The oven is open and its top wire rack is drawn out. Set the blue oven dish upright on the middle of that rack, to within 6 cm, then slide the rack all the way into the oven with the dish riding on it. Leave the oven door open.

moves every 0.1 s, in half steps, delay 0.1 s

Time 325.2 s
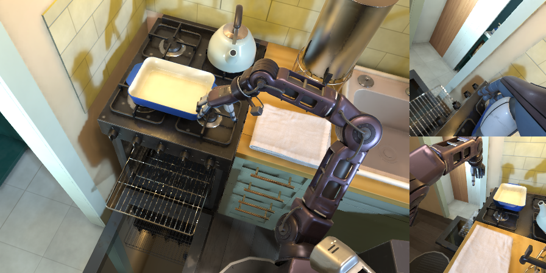C559 R521687378500600500400500509080t513490603i518589604m503590605r489590602l476588586e603656351

R500500498
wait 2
Re501492504
Re503488504
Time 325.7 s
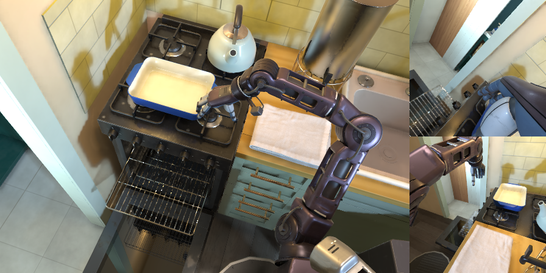C559 R521687378500600500400500509080t513490603i518589604m503590605r489590602l476588586e603656351

Re505484505
R498502498e505484507
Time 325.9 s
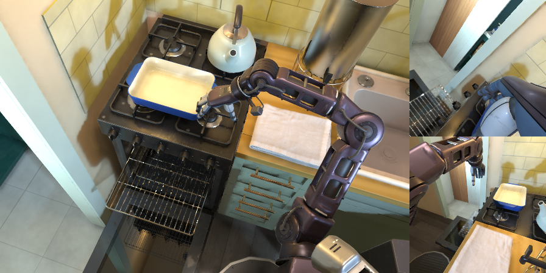C559 R521687378500600500400500509080t513490603i518589604m503590605r489590602l476588586e604654351

R498502498e505478507
Re505476507
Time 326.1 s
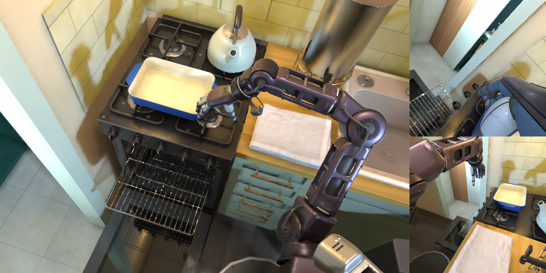C559 R521687378500600500400500509080t513490603i518589604m503590605r489590602l476588586e604652352

Re505474507
Re505472507
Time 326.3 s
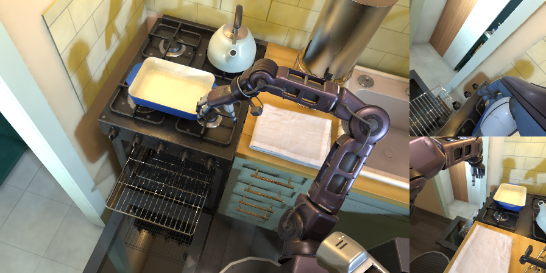C559 R521688378500600500400500509080t513490603i518589604m503590605r489590602l476588586e605649352

Re505470507
Re503468508
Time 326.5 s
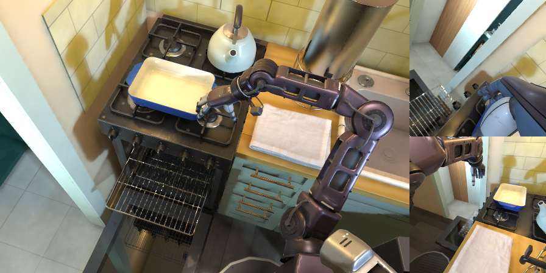C559 R521688378500600500400500509080t513490603i518589604m503590605r489590602l476588586e605646353

Re503468508
Re501468508
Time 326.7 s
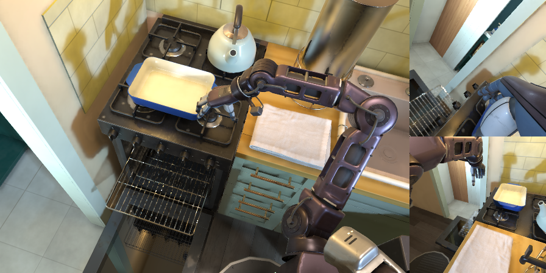C559 R521688378500600500400500509080t513490603i518589604m503590605r489590602l476588586e606642353

Re501468508
Re499468510
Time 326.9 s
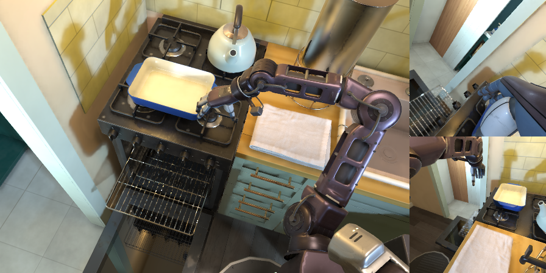C559 R521688378500600500400500509080t513490603i518589604m503590605r489590602l476588586e606638354

Re499468510
Re497466508
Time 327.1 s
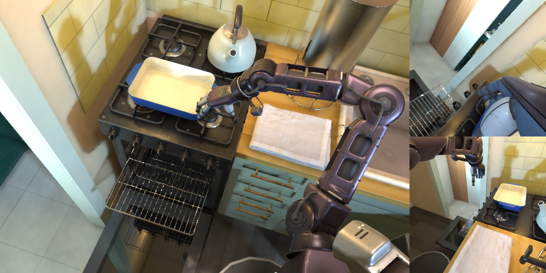C559 R521688378500600500400500509080t513490603i518589604m503590605r489590602l476588586e606635355

Re497466508
Re495468511
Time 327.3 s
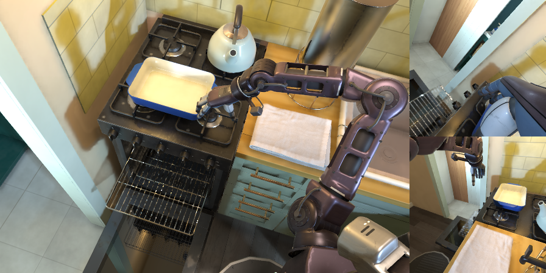C559 R521688378500600500400500509080t513490603i518589604m503590605r489590602l476588586e605631356

Re495466511
Re495470509
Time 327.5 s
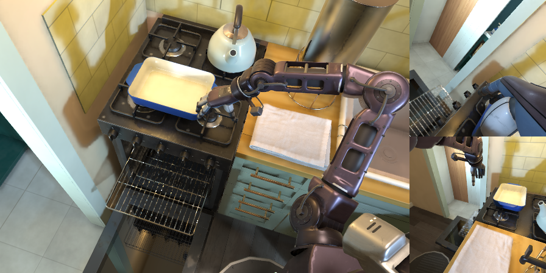C559 R521688378500600500400500509080t513490603i518589604m503590605r489590602l476588586e605627357

R500498498e495478507
Re497484505
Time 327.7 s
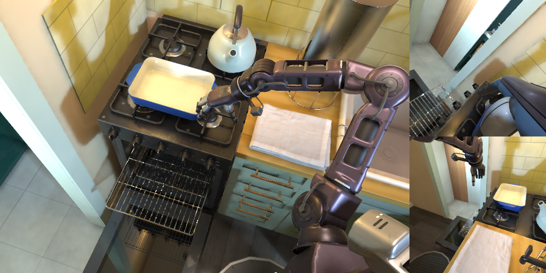C559 R521688378500600500400500509080t513490603i518589604m503590605r489590602l476588586e604625357

hold
R497498496e499492504
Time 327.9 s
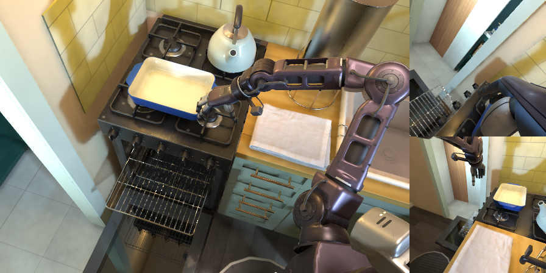C559 R521688378500600500400500509080t513490603i518589604m503590605r489590602l476588586e604623358

hold
hold
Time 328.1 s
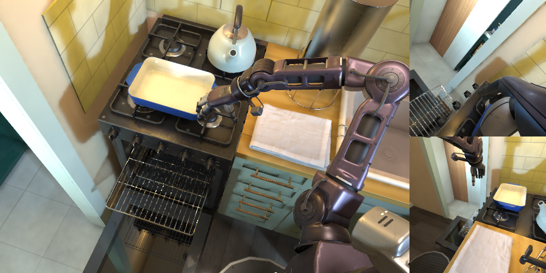C559 R521687378500600500400500509080t513490603i518589604m503590605r489590602l476588586e604622358

hold
hold
hold
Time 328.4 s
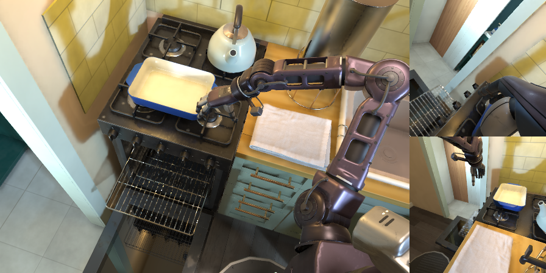C559 R521687378500600500400500509080t513490603i518589604m503590605r489590602l476588586e604622358

R492498497500498502500
R473500492501492510500
R445500485503486520500e481518523
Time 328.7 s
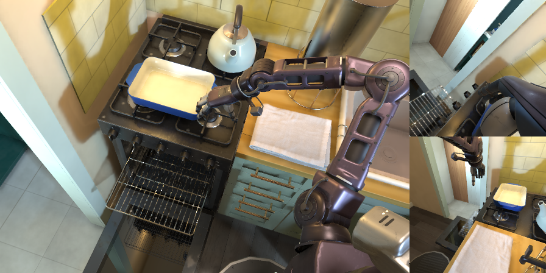C559 R520687378499600500400499508080t513490603i518589604m503590605r489590602l476588586e603624359

R421498481504480532500e472526530
R401496474506478542500e463538540
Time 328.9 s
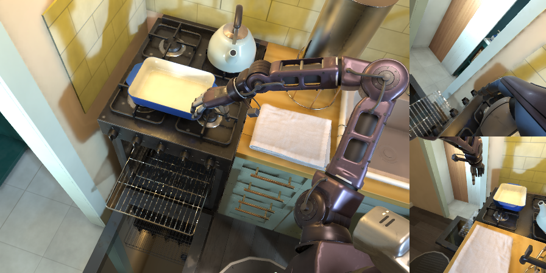C559 R513687377490599501401490502080t513490603i518589604m503590605r489590602l476588586e600626362

R385490470506478554500e458554548
R376482469507484562500e451568551
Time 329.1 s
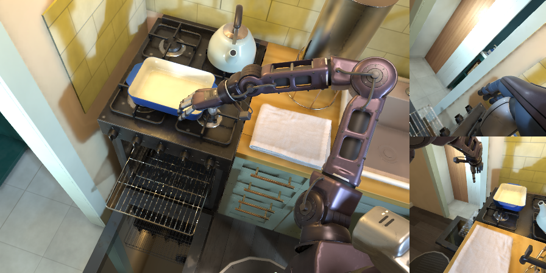C559 R498686373468595501406468491080t513490603i518589604m503590605r489590602l476588586e595631367

R380478477508494568500e448580550
R385474486508506570500e446594548
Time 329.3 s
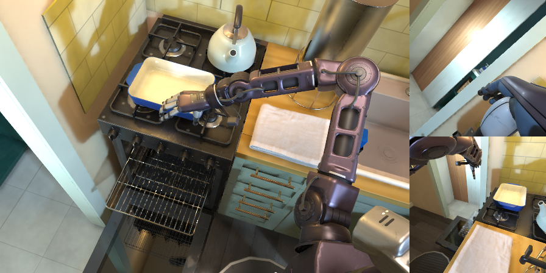C559 R488684371453588502412453488080t513490603i518589604m503590605r489590602l476588586e590638372

R399474502508520568500e445606542
R419484526506536560500e448616534
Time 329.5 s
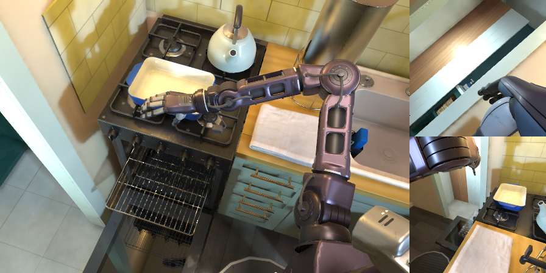C559 R475681371433574506426433489080t513490603i518589604m503590605r489590602l476588586e584648376

R444500544503550550500
R468520559499562536500
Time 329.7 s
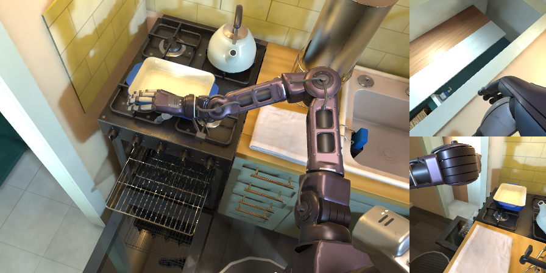C559 R467680375421558518440420497080t513490603i518589604m503590605r489590602l476588586e579660379

R493544568495568521500
R514566571493570505500e471610492
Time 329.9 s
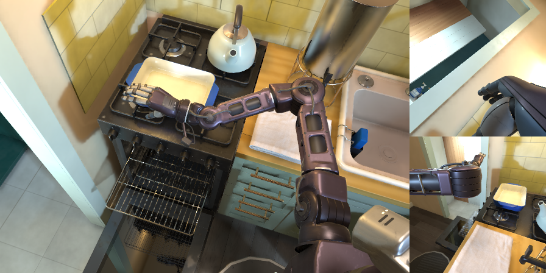C559 R465682383421550535451414511080t513490603i518589604m503590605r489590602l476588586e575672379

R531580562491566493500e482602486
R543588550488560484500e487592482
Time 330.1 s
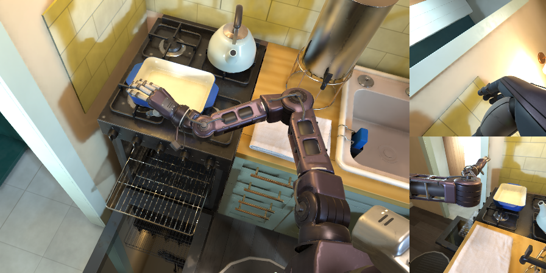C559 R468692392435552555456415529080t513490603i518589604m503590605r489590602l476588586e573683378

R548584538487552480500e491574481
R544576524487542480500e493562481
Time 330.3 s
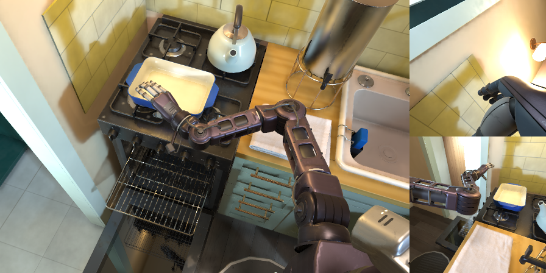C559 R474702397450559563457420541080t513490603i518589604m503590605r489590602l476588586e572690376

R534556513490530483500e496544484
R521534505494518489500
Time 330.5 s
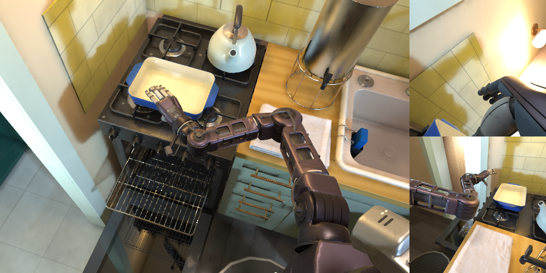C559 R478708399461565565457425550080t513490603i518589604m503590605r489590602l476588586e572695374

R510514501
R502502498500502498500
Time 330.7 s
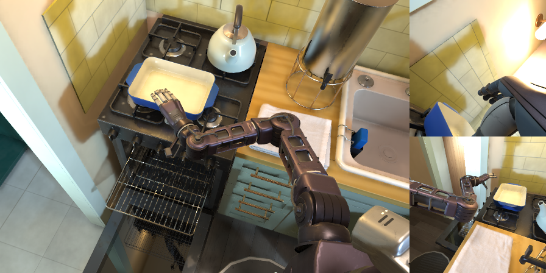C559 R479710399465566566457426552080t513490603i518589604m503590605r489590602l476588586e572697374

hold
hold
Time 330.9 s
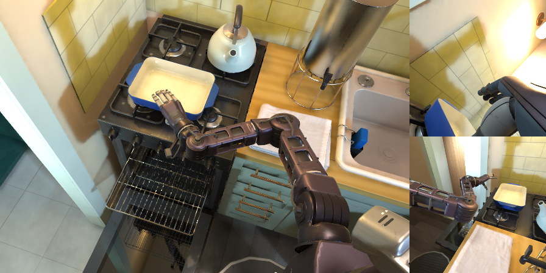C559 R479710399465567566457426552080t513490603i518589604m503590605r489590602l476588586e571697374

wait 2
R501496496
hold
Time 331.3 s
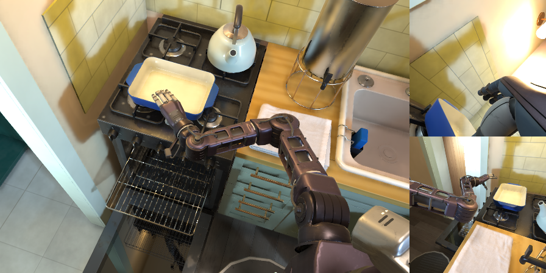C559 R479710399465567566457426552080t513490603i518589604m503590605r489590602l476588586e571697374

hold
hold
R499508504500510500500t500510501i500490501m500489500r500489500l500492504e490530487
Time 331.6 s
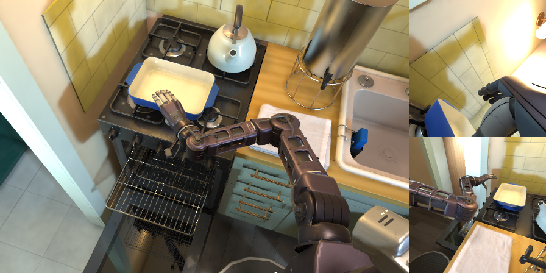C559 R480710399465567566457426552080t513490603i518589604m503590605r489590602l476588586e571697374

R497516510500520500500t500512501i500488501m500488500r500488500l500491504e477562469
R496524515500528502500t500507500i500494500m500489500r500489500l500492504e464592446
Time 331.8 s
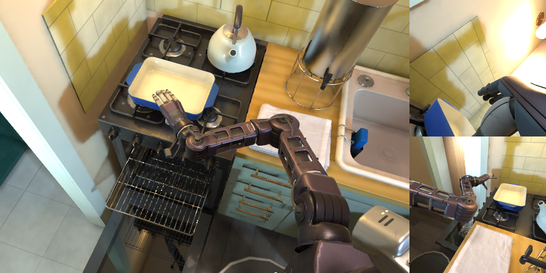C559 R480712400470567568461426555069t513498605i518580606m503581605r490581602l476581589e569703371

R499530518502536502500t500505500i500496500e451606424
R501536520500538500500t500505500m500499500e442596415
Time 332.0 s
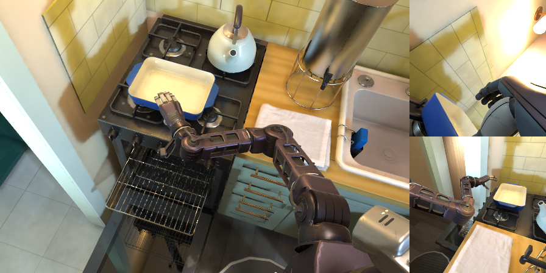C559 R479714402476567571466426558065t513500604i518579605m503577605r490577602l476579590e564714363

R501536520500538500500t500513501i500492501m500497500e438568422
R499534522502538500500t500504500i500499500m500498500e436546430
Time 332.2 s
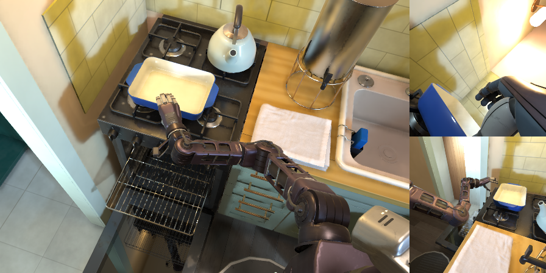C559 R480718404486567573474426563060t513504604i518576606m503576605r490576602l476578591e558722355

R499534524502538500500t500497500m500499500e435528439
R501534522500532500500m500501500e443514452
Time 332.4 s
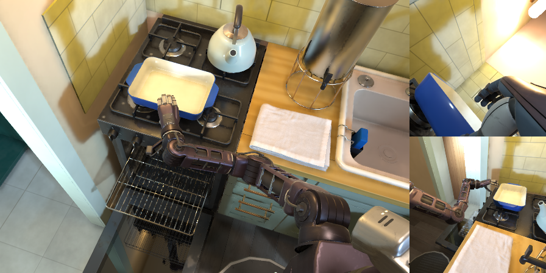C559 R480723408499567575486426566055t513507605i518575606m503575605r490576602l476578591e551725348

R501534522500526500500e452506460
R503528522502518500500e464502471
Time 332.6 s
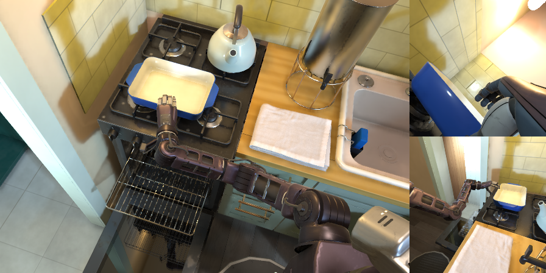C559 R480726410505567574491426567059t513504605i518575606m503575605r490576602l476578591e545726344

R503524520502510500500e475500479
R505524520e484502484
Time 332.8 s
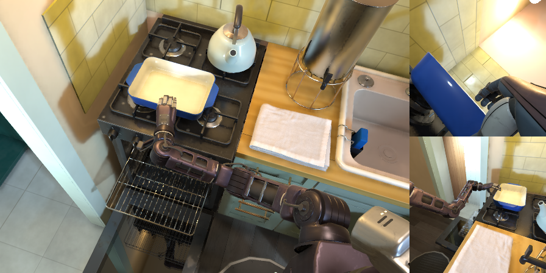C559 R481729412510566574494426567059t513503605i518576606m503575605r490576602l476578591e542726342

R505522520500502500500e488502488
R505522520e491502491
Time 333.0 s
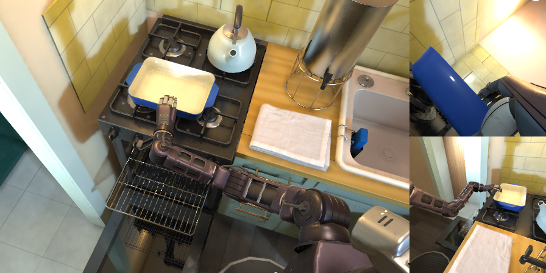C559 R481732415511567574495426567059t513503605i518576606m503575605r490576602l476578591e541726340

R504518518e493500497
R503510508e498498498
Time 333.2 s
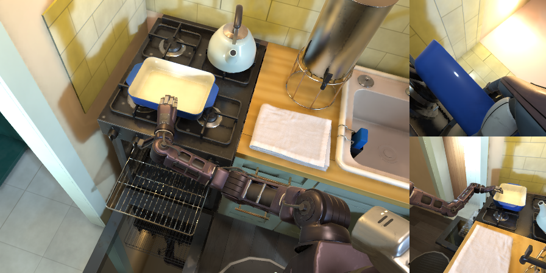C559 R482734417511567574495426567059t513503605i518576606m503575605r490576602l476578591e540726339

R502502502
hold
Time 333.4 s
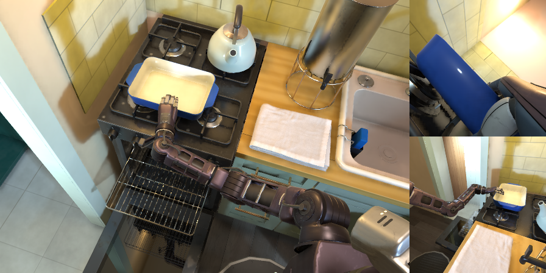C559 R482735418511566574495426567059t513503605i518576606m503575605r490576602l476578591e540726339

Rt500504500i500496500m500495500r500496500l501496501
Rl501495501
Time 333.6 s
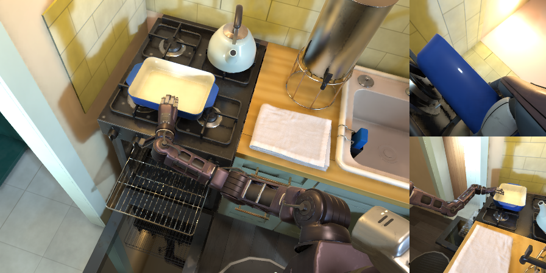C559 R482735418511566574495426567058t513504605i518575606m503574605r490575602l477577591e540726339

Ri500496500m500495500r500495500l500494501
Rt500504500i500496500m500495500r500495500l500495500
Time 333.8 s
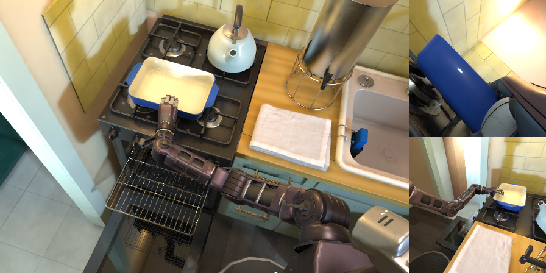C559 R482735418511566574495426567052t513506605i518572605m503571605r490572602l477573592e540726339

Ri500496500m500495500r500495500l500496500
Rt500504500i500495500m500495500r500495500l500497500
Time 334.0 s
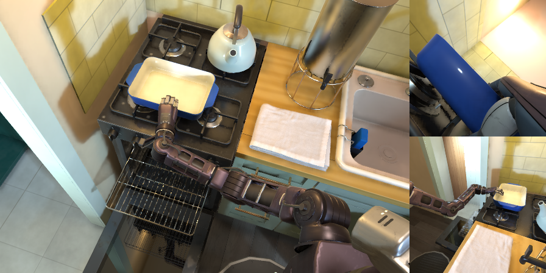C559 R482735418511566574495426567048t513508605i518570606m503568605r490569602l477569592e540726339

Rt500504500i500495500m500495500r500495500l500496500
Rt500504500i500495500m500495500r500495500l500496500
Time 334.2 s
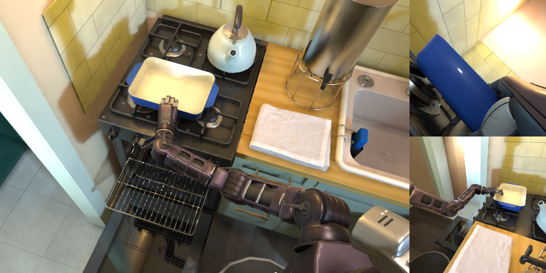C559 R482735418511566574495426567041t513511605i518566606m503564605r490565602l477567592e540726339

Rt500504500i500494500m500495500r500495500l500496500
Rt500504500i500495500m500495500r500494500l500496500
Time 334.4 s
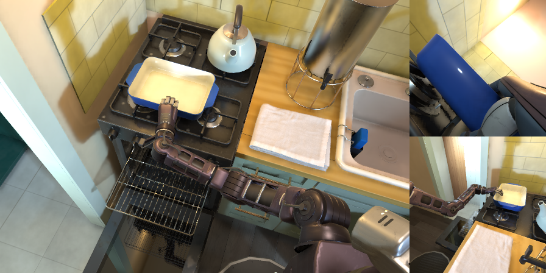C559 R482735418511566574495426567036t513513605i518563606m504561605r490562602l477564592e540726339

Rt500505500i500494500m500495500r500494500l500496500
Rt500500499i500499500m500495500r500494500l500496500
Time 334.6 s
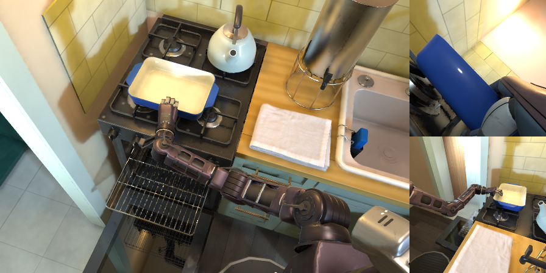C559 R482735418511566574495426567033t513514605i518560606m504559605r490559602l477562592e540726339

Rt500499500m500495500r500494500l500496500
Rm500495500r500494500l500495500
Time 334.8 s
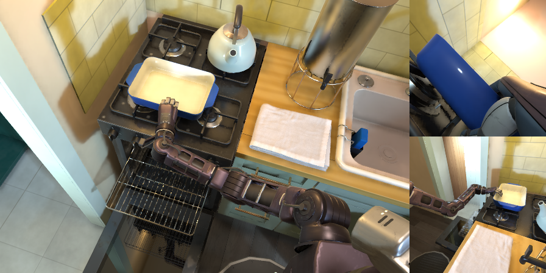C559 R482735418511567574495426567031t513514605i518559606m504556605r490556602l477560592e540726339

Rm500495500r500494500l500495500
Rm500494500r500494500l500495500
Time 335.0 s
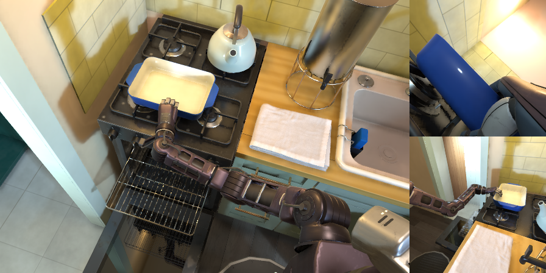C559 R482735418511567574495426567031t513513605i518560606m504552606r490552603l477557592e540726339

Rm500494500r500494500l500494500
Rm500494500r500494500l500494500
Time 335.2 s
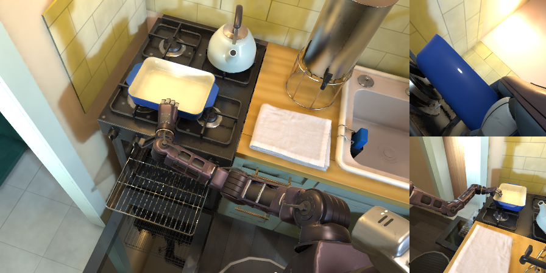C559 R482735418511567574495426567028t513513605i518560606m504548606r490547603l477552592e540726339

Rm500494500r500495499l500494500
Rt500511499i500495499m500499499r500502499l500499500
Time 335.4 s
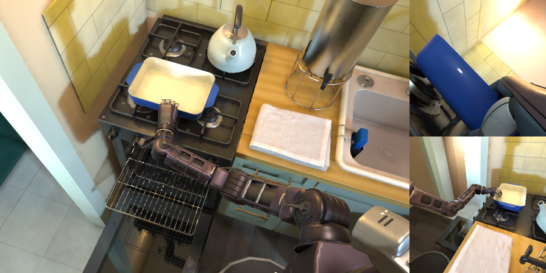C559 R482735418511567574495426567027t513513605i518560606m504545606r490544603l477549592e540726339

Rt501523495i500489497m500497497
Rt503533489i500484495m500495496
